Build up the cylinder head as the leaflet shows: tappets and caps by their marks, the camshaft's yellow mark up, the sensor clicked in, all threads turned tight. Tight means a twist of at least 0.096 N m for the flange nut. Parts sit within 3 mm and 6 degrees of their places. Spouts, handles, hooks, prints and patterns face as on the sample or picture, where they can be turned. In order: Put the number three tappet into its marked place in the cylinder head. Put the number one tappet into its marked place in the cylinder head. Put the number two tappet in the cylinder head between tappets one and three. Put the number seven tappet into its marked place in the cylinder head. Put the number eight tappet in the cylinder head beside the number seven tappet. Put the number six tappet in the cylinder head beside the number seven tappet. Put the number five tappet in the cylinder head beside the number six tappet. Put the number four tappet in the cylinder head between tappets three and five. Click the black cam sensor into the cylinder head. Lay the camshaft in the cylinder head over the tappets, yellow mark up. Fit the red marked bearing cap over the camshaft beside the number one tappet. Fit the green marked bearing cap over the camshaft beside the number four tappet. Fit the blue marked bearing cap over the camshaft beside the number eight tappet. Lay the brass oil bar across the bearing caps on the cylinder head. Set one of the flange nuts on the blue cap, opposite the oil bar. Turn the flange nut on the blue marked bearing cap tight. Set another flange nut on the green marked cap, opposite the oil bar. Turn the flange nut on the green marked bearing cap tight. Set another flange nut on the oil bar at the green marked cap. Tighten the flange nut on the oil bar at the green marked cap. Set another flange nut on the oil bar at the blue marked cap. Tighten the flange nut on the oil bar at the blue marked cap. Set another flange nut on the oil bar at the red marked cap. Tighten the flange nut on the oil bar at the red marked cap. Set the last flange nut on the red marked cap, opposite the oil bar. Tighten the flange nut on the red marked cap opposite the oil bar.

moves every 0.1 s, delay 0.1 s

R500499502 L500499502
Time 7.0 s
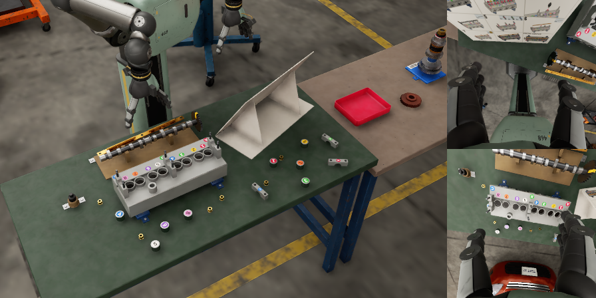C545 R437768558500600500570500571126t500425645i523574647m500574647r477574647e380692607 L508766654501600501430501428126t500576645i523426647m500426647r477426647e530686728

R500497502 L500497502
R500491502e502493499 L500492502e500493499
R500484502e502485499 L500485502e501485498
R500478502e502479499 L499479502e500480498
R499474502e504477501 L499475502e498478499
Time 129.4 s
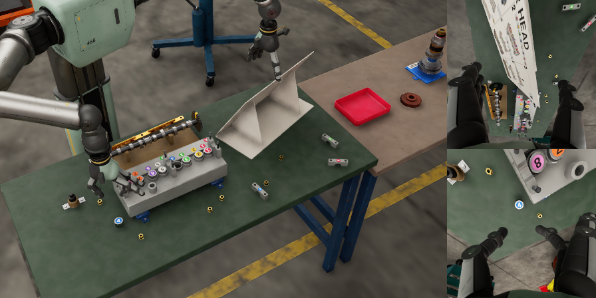C545 R408814512503600494600496496048t500466645i523598633m500532647r477602629e333720516 L537775628500600500552500415126t500576645i523426647m500426647r477426647e499685693

R498514500504550499500i500506494e520504500
R499513500504548500500e518504498
R499513500504544500500e517509499
R497515500503532500500i500504496e514512499
R498518500502520499500e514510499
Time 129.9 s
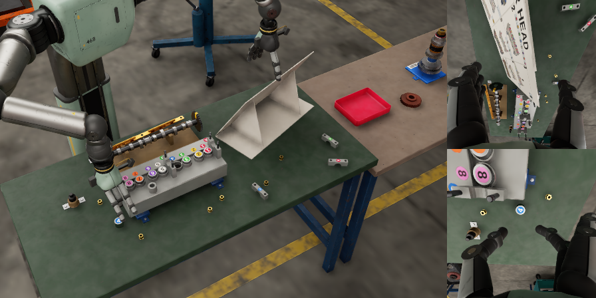C545 R408821512500600499558499418048t500466645i523599632m500532647r477602629e337723515 L537775628500600500552500415126t500576645i523426647m500426647r477426647e500684693

R499529500501510499500e517517500
R498540500e518525501
R498536500
R498526500i500504496
R498515500
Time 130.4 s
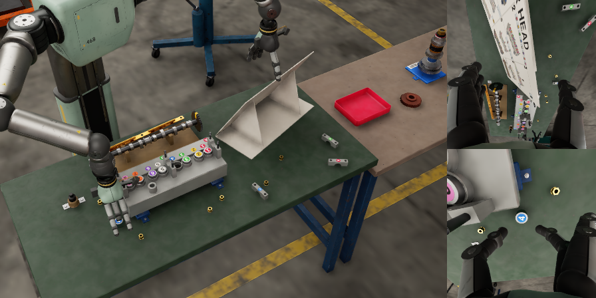C545 R408837512500600501541501409048t500466645i523598633m500532647r477602629e339732516 L537775628500600500552500415126t500576645i523426647m500426647r477426647e500684693

R498506501
Ri500504496
hold
hold
hold
Ri500504496
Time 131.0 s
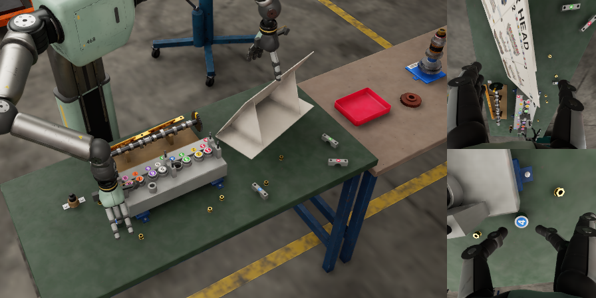C545 R408841512500600500541500409048t500466645i523598633m500532647r477602629e340734516 L537775628500600500552500415126t500576645i523426647m500426647r477426647e500684693

R498501500
Ri500506494
hold
R498501500t500502500i500505496m500498500
R499506500t500505500m500495500
R499512501500501500500
R499518501t500505500m500495500
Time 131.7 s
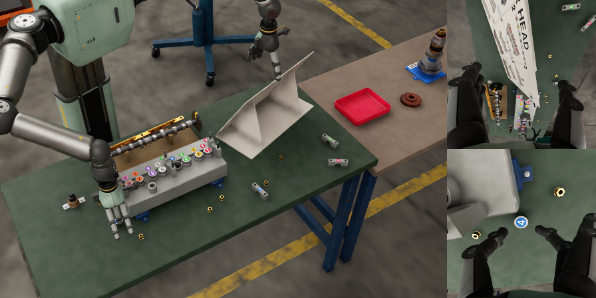C545 R408842511500600500541500409046t500467645i523601630m500531647r477602629e340734516 L537775628500600500552500415126t500576645i523426647m500426647r477426647e500684693

R498520500t500505500m500495500
R498514500t500505500m500495500
R498506500t500505500m500495500
Rt500505500m500495500
Rt500505500m500495500
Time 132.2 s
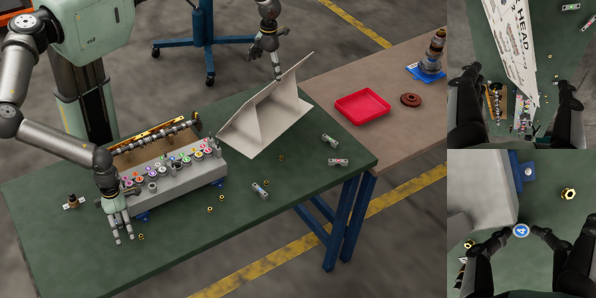C545 R408850512500600500540500409031t500474645i523603629m500523647r477602629e342739517 L537775628500600500552500415126t500576645i523426647m500426647r477426647e500684693

Rt500505500m500495500
Rt500502499m500496498
R499499500t500507498i500498502m500488496r500498502
R499490500t500511496i500494505m500481493r500495504
R498479500500499500500t500513495i500493506m500481492r500494505
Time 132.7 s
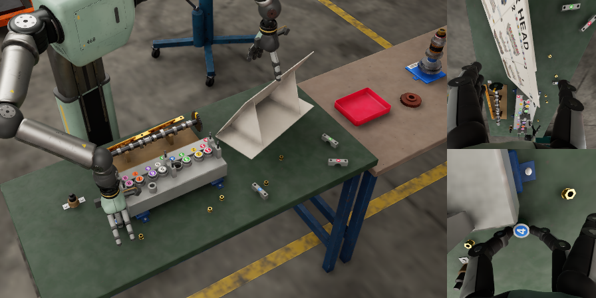C545 R408849512500600500540500409025t500477645i523602630m500520646r477601630e342739517 L537775628500600500552500415126t500576645i523426647m500426647r477426647e500684693

R498468500499493500500t500514495i500493505m500481493r500494505e505483498
R498460500499485500500i500494505r500494505e504478498
R498451500500473500500i500493505r500493505e504473498
R499444502500461500500i500493504r500493504e505469499 Le502504489
R504444507500454500500i500495503r500493504e514461501
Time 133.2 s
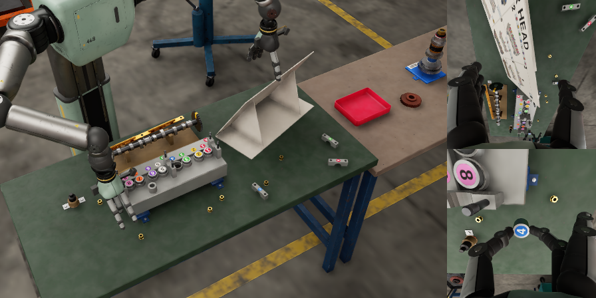C545 R408827512501600500567499425024t500478645i523592638m500519646r477592637e338728515 L537775628500600500552500415126t500576645i523426647m500426647r477426647e500684693

R512449513500451500500r500493504e524458503
R520460521499449501500r500494504e535461505
R526474528499449501500r500494503e544472507
R530484532500450500500r500494503e547481508
R530492533500450500500r500494503e549487510
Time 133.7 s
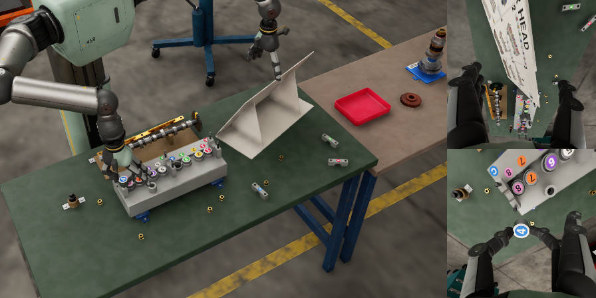C545 R419805522500600500599500510024t500478645i523584643m500519646r477582643e345708517 L537775628500600500552500415126t500576645i523426647m500426647r477426647e500684693

R530495533500450500500
R531495533500450499500
R532495534500449499500
R532495535500449499500
R533496536500449499500
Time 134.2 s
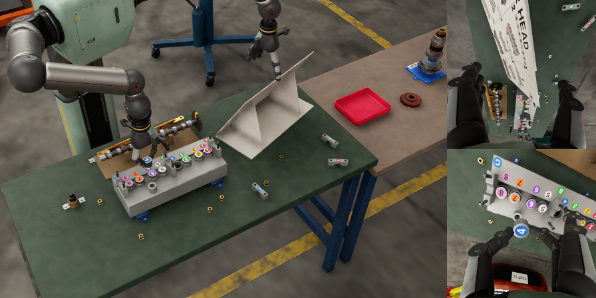C545 R437802540500600500548500587024t500478645i523584643m500519646r477578645e366702522 L537775628500600500552500415126t500576645i523426647m500426647r477426647e499684693

R534500536499450499500
R532512535499452499500
R528526531500455499500
R517539520500461499500e541519524
R507544509500469499500e531522518
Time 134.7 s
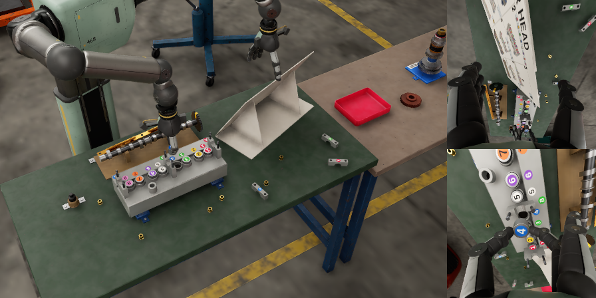C545 R455809558500600500462500592024t500478645i523584643m500519646r477578645e389701534 L537775628500600500552500415126t500576645i523426647m500426647r477426647e499684693

R500536502500481499500
R497524500500492499500
R497513500
R498506500
R498502500500500500500
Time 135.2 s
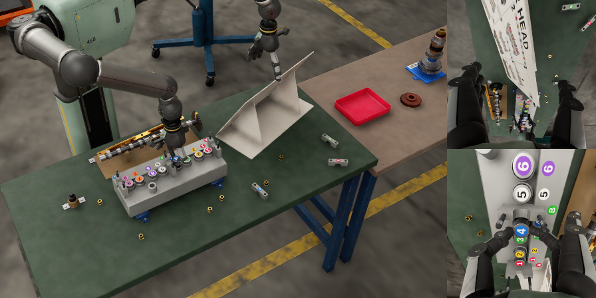C545 R457824559500600500440500580024t500478645i523584643m500519646r477577645e396709537 L537775628500600500552500415126t500576645i523426647m500426647r477426647e499684693

hold
hold
hold
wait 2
R498501500499499501500
R499503500498498503500
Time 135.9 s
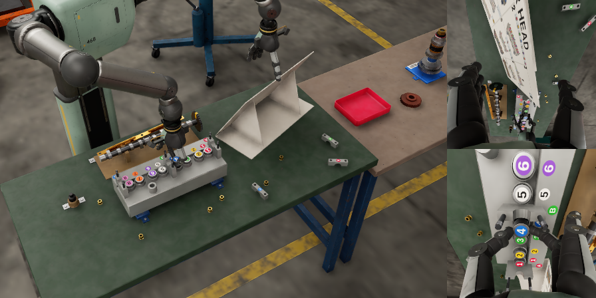C545 R457824559500600500440500580024t500478645i523584643m500519646r477577645e396709537 L537775628500600500552500415126t500576645i523426647m500426647r477426647e499684693

R499504501
R499504501
R498505500500499500500
R497506499
R497507499
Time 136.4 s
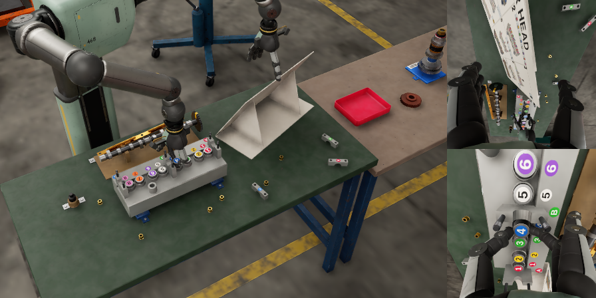C545 R457827559497600499438499578024t500478645i523584643m500519646r477577645e398711539 L537775628500600500552500415126t500576645i523426647m500426647r477426647e500684693

R498507500
hold
R498502500
hold
R497500500
Rt500510497i500504497m500485495
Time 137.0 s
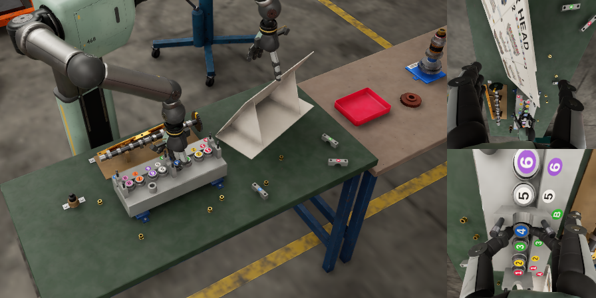C545 R457829559497600498438499578024t500478645i523584643m500520646r477577645e399712540 L537775628500600500552500415126t500576645i523426647m500426647r477426647e499684693

R498501500t500503499i500501499m500495499
Rt500499500i500501500m500501500
hold
Rt500499500
Rt500499500m500500499
Rt500497500i500504498m500503500r500505498
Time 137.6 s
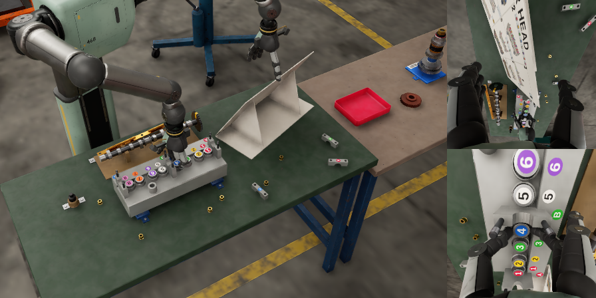C545 R457829559497600498438499578028t500476645i523583643m500522647r477577645e399713540 L537775628500600500552500415126t500576645i523426647m500426647r477426647e499684693

Rt500492500i500508495m500508500r500511494
Rt500490500i500509494m500510500r500514492
Ri500512491m500509500r500516490
Ri500509493r500513491
Ri500505496r500510492
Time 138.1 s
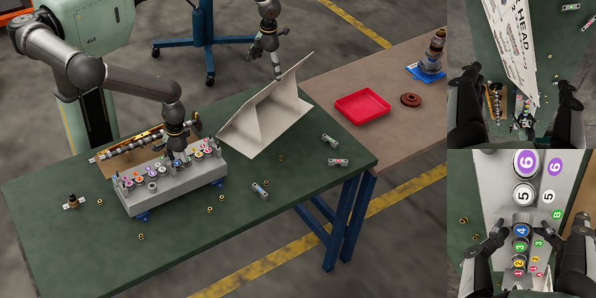C545 R457829559497600498438499578045t500468645i523593637m500531647r477591638e399713540 L537775628500600500552500415126t500576645i523426647m500426647r477426647e499684693

R497495500t500505500i500507494m500495500r500507494
R497485500t500505500m500495500
R494470500500501500500t500505500m500495500
R487455500500503500500t500501500m500499500
R472454501500506500500t500511498i500499500m500484496r500498502e481471493
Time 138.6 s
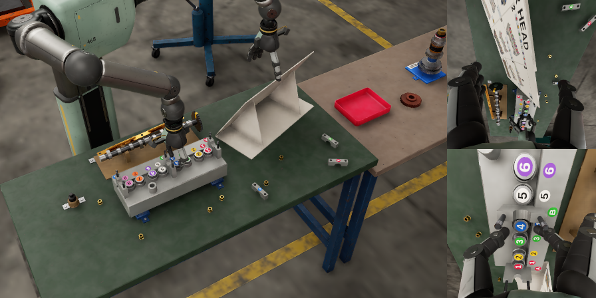C545 R456823559497600498438499579041t500470645i523601630m500528647r477602629e397708539 L537775628500600500552500415126t500576645i523426647m500426647r477426647e499684693

R454466502500508500500t500502500i500501499m500499500r500501500e472476487
R440480502500510500500t500507499i500500499m500491498r500499501e465486481
R433492502500512500500t500498501i500504496m500505502r500501499e462495479
R431500501500513500500m500503501e462501481
R431503500500513500500i500502498e459503482
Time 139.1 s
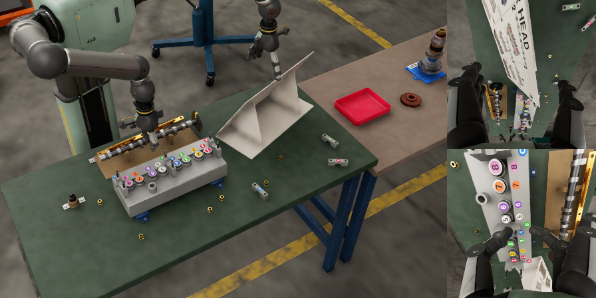C545 R431807560498600498452501588027t500476644i523599632m500521645r477601631e375696528 L537775628500600500552500415126t500576645i523426647m500426647r477426647e499684693

R431505497501513500500i500502498e454506483
R432508493501514500500e448515483
R434513486500514500500e440527483
R437519478500514500500i500503498e436531490
R444525470500513500500e433535497
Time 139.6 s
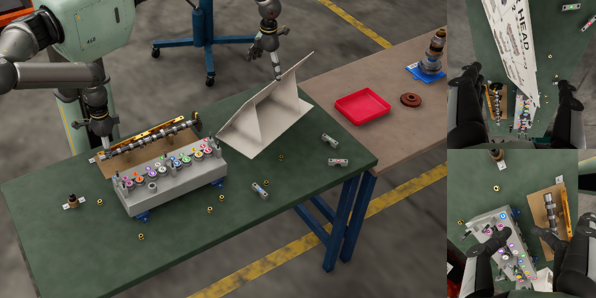C545 R395810558499600499476501597033t500473645i523598633m500525646r477601631e342703518 L537775628500600500552500415126t500576645i523426647m500426647r477426647e499684693

R451530463500512499500i500504496e432541506
R455534459500511500500i500503497e439538512
R461535461499509500500e454530514
R469533469499506500500e475519511
R482526482499503500500e495511502
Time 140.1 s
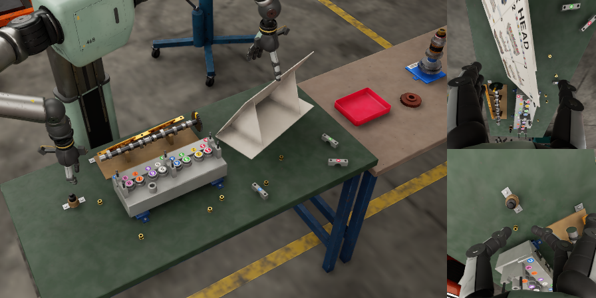C545 R369827540500600500497500600033t500473645i523602630m500525646r477601631e302724524 L537775628500600500552500415126t500576645i523426647m500426647r477426647e499684693

R492517491e506508497
R497508497
R499503499
R498501500500501499500
hold
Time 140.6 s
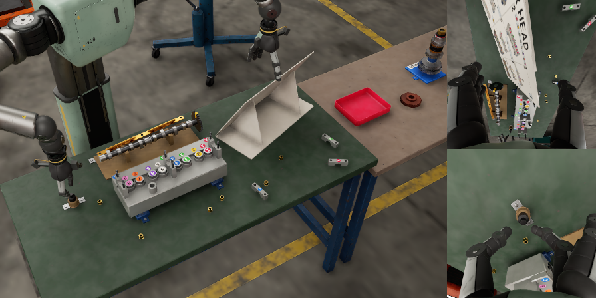C545 R364835535500600500500500600033t500473645i523602629m500525646r477601631e297728526 L537775628500600500552500415126t500576645i523426647m500426647r477426647e500684693

hold
hold
hold
R498508501
R498516503
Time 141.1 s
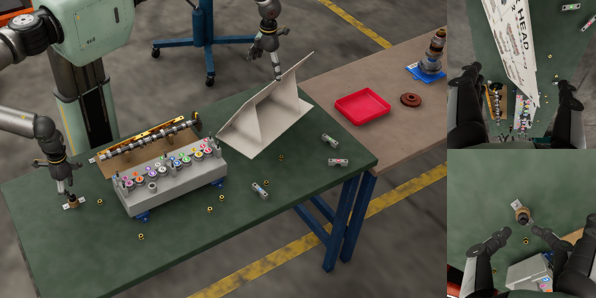C545 R364835535500600500501500600033t500473645i523602629m500525646r477601631e297728527 L537775628500600500552500415126t500576645i523426647m500426647r477426647e500684693

R498519503
R498518501
R498511500
R498504500
hold
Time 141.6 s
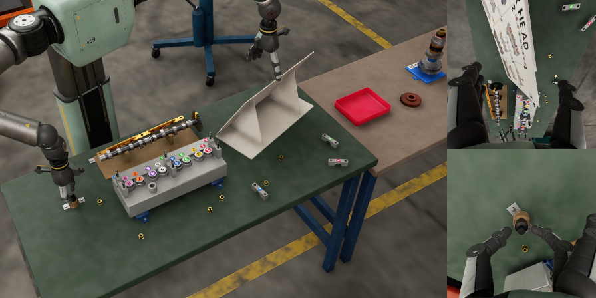C545 R364843536500600500500500600033t500473645i523602629m500525646r477601631e300730525 L537775628500600500552500415126t500576645i523426647m500426647r477426647e500684693

hold
Rt500504500m500497500r500502498
Rt500506500m500495500
hold
Rt500506500m500495500
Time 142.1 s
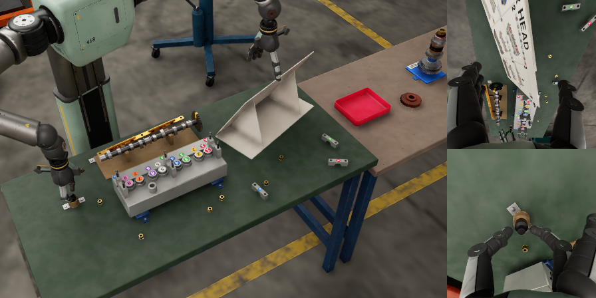C545 R364843536500600500500500600027t500477645i523602629m500522646r477600631e300730525 L537775628500600500552500415126t500576645i523426647m500426647r477426647e500684693

Rt500506500m500495500
Rt500506500m500495500
Rt500506500m500495500
Rt500506500m500495500
Rt500506500m500495500
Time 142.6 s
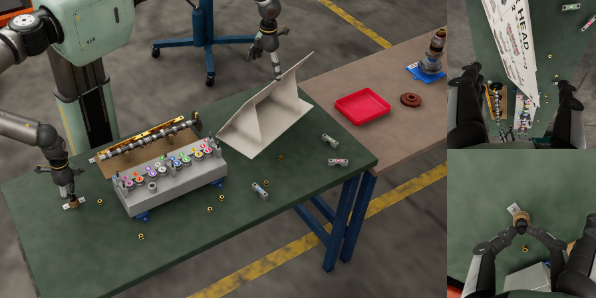C545 R364843536500600500500500600013t500484645i523602629m500515647r477600631e300730525 L537775628500600500552500415126t500576645i523426647m500426647r477426647e499684693

Rt500502499m500499499
Rt500512495i500497502m500482492r500501499
Rt500522488i500494505m500466480r500498502
Rt500529482i500494505m500458470r500495504
R498502500i500494505m500459472r500493505
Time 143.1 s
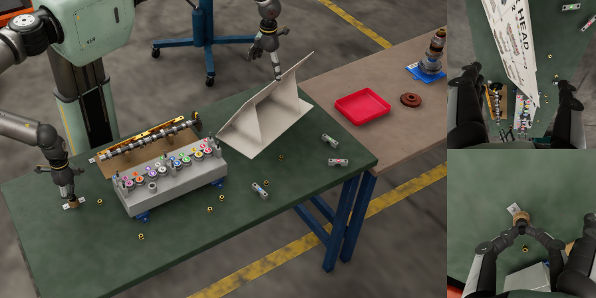C545 R364843536500600500500500600007t500488645i523599632m500513646r477599633e300730525 L537775628500600500552500415126t500576645i523426647m500426647r477426647e499684693

Ri500494505m500458471r500493505
Rt500527484i500493505r500493505
Ri500493504r500493504
Ri500493504r500493504
R498498499i500493504r500495503
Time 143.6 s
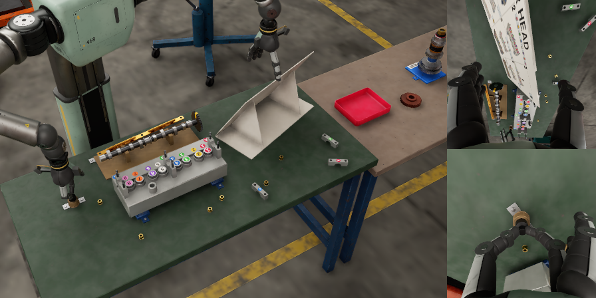C545 R364843536500600500500500600006t500489644i523589639m500513646r477588640e300730525 L537775628500600500552500415126t500576645i523426647m500426647r477426647e499684693

R498494499i500493504r500494503
R499487500i500493504
R501480500i500494503
R508469500r500496502
R519456500
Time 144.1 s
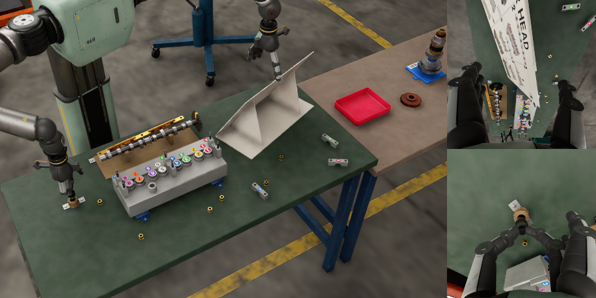C545 R365836536501600500501500600006t500489644i523580644m500513646r477581644e298729526 L537775628500600500552500415126t500576645i523426647m500426647r477426647e499684693

R531449500e537480482 Le502503492
R540450499e551475480
R547453498501499501500e560468480
R551457499e567458485
R556465499e571459490
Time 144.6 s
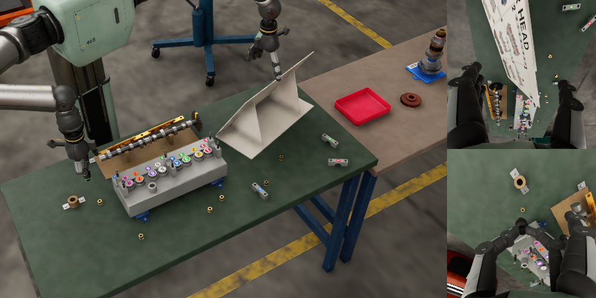C545 R386809535500600500500500600006t500489644i523579645m500513646r477578645e312718520 L537775628500600500552500415126t500576645i523426647m500426647r477426647e499685692

R559477499e577463498
R563491499e579474502
R565506498e579492505
R562520498e577508508
R555529498
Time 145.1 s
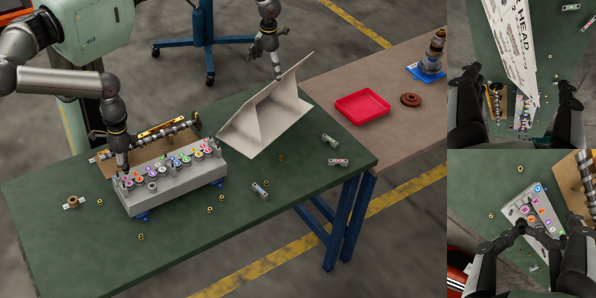C545 R421803533499600500500500600006t500489644i523578645m500513646r477578645e348702519 L537775628500600500552500415126t500576645i523426647m500426647r477426647e499684693

R542530499
R522525500e535523507
R507518500
R500509500
R498503499
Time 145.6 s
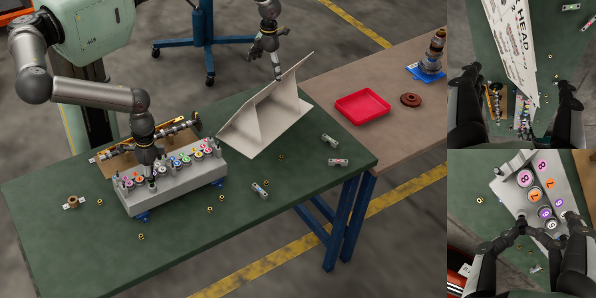C545 R437815533500600500500500600006t500489644i523578645m500513646r477578645e368711521 L537775628500600500552500415126t500576645i523426647m500426647r477426647e499684693

R498502500
hold
hold
hold
hold
hold
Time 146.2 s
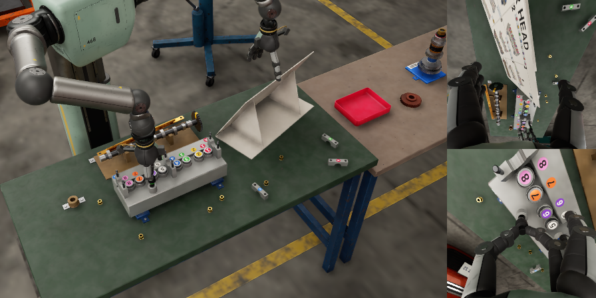C545 R437816533500600500500500600006t500489644i523578645m500513646r477578645e368712521 L537775628500600500552500415126t500576645i523426647m500426647r477426647e499684693

hold
R498499500
hold
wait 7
R496502499503500499500
R495505499506500499500
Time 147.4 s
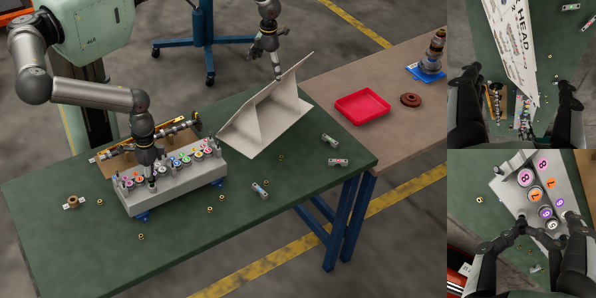C545 R437815533500600500500500600006t500489644i523578645m500513646r477578645e368711521 L537775628500600500552500415126t500576645i523426647m500426647r477426647e499684693

R496506498505500499500t500526485i500499500m500458470
R497507499
R498508501
R498507501
R498504500
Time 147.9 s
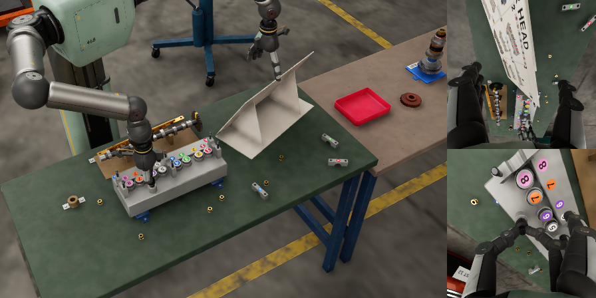C545 R436819532501600506500494600006t500489644i523577645m500513646r477578645e366714520 L537775628500600500552500415126t500576645i523426647m500426647r477426647e499684693

hold
hold
R498503500
R498507500
R498509500
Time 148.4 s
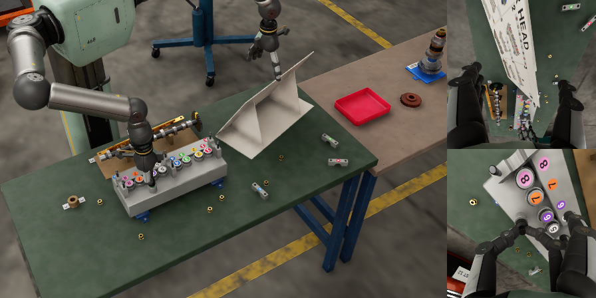C545 R436820532501600506500494600006t500489644i523577645m500513646r477578645e366715520 L537775628500600500552500415126t500576645i523426647m500426647r477426647e499684693

R498509500
R497509500
R496513500
R496516500
R496518499t500528484m500459473
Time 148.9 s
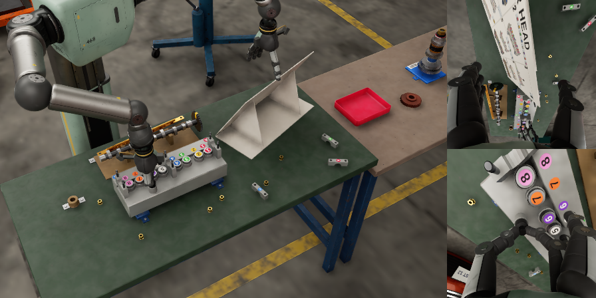C545 R437823533502600506500494600006t500489644i523577645m500513645r477578645e367717520 L537775629500600500552500415126t500576645i523426647m500426647r477426647e499684693

hold
hold
hold
R496514500
R496511500
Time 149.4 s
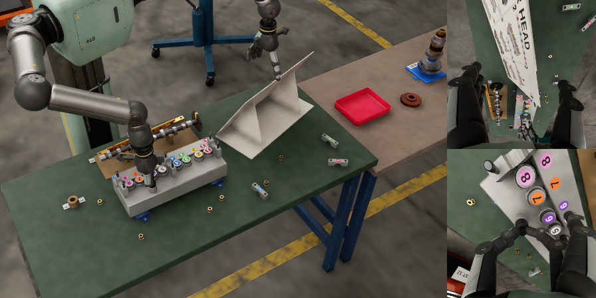C545 R437823532502600506500494600006t500489643i523577645m500513644r477578645e367717520 L537775629500600500552500415126t500576645i523426647m500426647r477426647e500684692

R496507500
R496504500
R496501500
R496498501
hold
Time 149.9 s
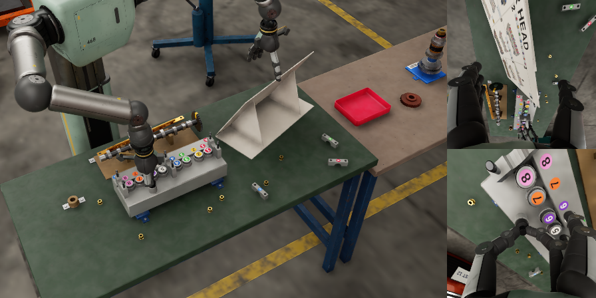C545 R437822532501600506500494600006t500490643i523577645m500514645r477578645e367717520 L537775628500600500552500415126t500576645i523426647m500426647r477426647e499684692

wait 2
Rt500514493m500476489
R497500500t500501500m500499500
Rt500499500m500501500
hold
Rt500500499m500500499
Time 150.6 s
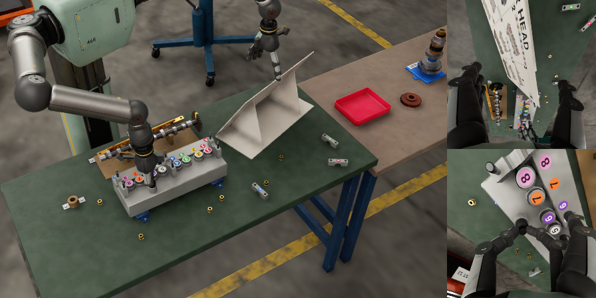C545 R436822532501600506500494600011t500487644i523577645m500516646r477578645e367717520 L537775628500600500552500415126t500576645i523426647m500426647r477426647e499684693

Rt500499499i500502499m500500499r500502499
Rt500495500i500503499m500504500r500503499
Rt500488500i500514493m500509500r500513493
Rt500486501i500517491m500512501r500514492
Rt500490501i500516490m500507501r500513492
Ri500511492m500503500r500511492
R498496500r500508493
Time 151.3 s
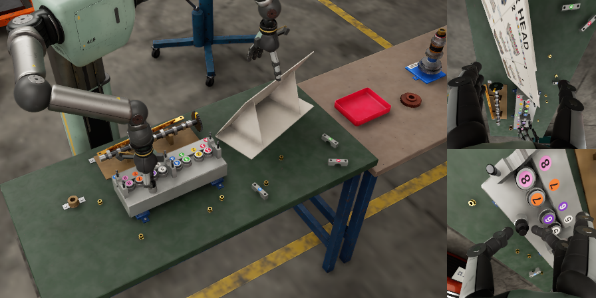C545 R436822532501600506500494600033t500475645i523595636m500526647r477592638e367717520 L537775628500600500552500415126t500576645i523426647m500426647r477426647e499684693

R498489500
R498483500499501500500t500499500i500504496r500507494
R498482501496501501500e515487507
R498483501495501501500i500503497
R498484501r500502498
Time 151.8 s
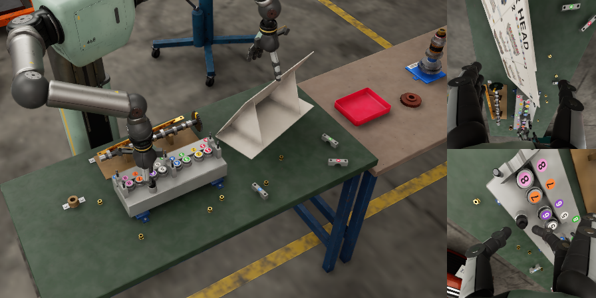C545 R436816532501600503501497600035t500473645i523599632m500526646r477600631e366712520 L537775628500600500552500415126t500576645i523426647m500426647r477426647e499684693

R498489501499500501500
hold
R498499499500500500500
Ri500504496
hold
